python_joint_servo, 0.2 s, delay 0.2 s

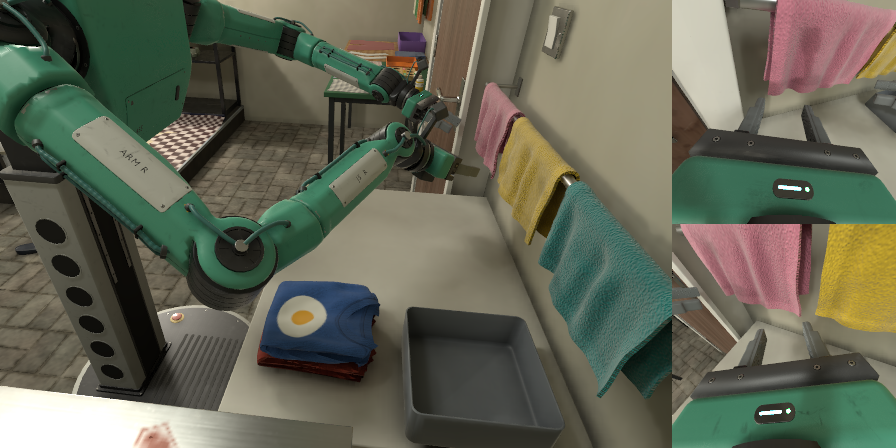R joints 55 18 -66 89 14 -40 45, 750 66 217, 78 52 -35, 55 -83 1, 54. L joints 61 59 -76 94 39 -10 37, 757 305 224, 84 -44 -32, -47 -88 0, 55. Torso joints 685. Base. Camera 561 -734 571, -8 83 -55, 99 11 3
right.servo_j([0.954, 0.312, -1.155, 1.545, 0.240, -0.692, 0.779])
right.gripper.move(0.054)
left.servo_j([1.071, 1.034, -1.331, 1.638, 0.681, -0.183, 0.651])
left.gripper.move(0.055)
torso.move(0.685)
base.move(0.000, 0.000, 0.000)

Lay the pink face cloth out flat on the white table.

right.servo_j([0.919, 0.272, -1.121, 1.437, 0.159, -0.535, 0.781])
right.gripper.move(0.048)
left.servo_j([0.918, 0.934, -1.152, 1.521, 0.554, -0.083, 0.657])
left.gripper.move(0.050)
